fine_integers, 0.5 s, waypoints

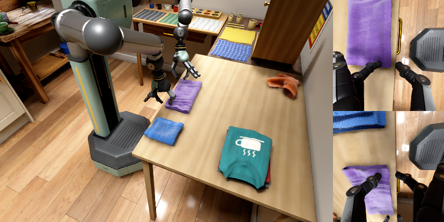R 435 -127 828, 17 10 -98, -99 1 -17, 31, tips 0 -25 145, 23 103 129, 0 24 146, -23 103 129. L 433 105 829, 20 -37 -91, -98 2 -22, 31, tips 0 25 145, 23 -100 131, 0 -23 147, -23 -102 130. Base. Camera 732 -833 1508, -27 66 -70, 92 39 1
43464,-12743,82835,-20860,20888,-776,3133,0,-2543,14496,2303,10275,12907,0,2359,14617,-2303,10295,12890,43286,10467,82941,20303,-21518,6324,3089,0,2522,14512,2303,-10009,13146,0,-2337,14656,-2303,-10168,13009,0,0,0

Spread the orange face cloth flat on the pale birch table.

43234,-12788,82723,-20978,21028,-538,3033,0,-2461,14491,2303,10279,12936,0,2398,14609,-2303,10311,12900,43031,10462,82937,20266,-21415,6029,3001,0,2446,14506,2303,-10267,12892,0,-2347,14637,-2303,-10295,12921,9,2,0
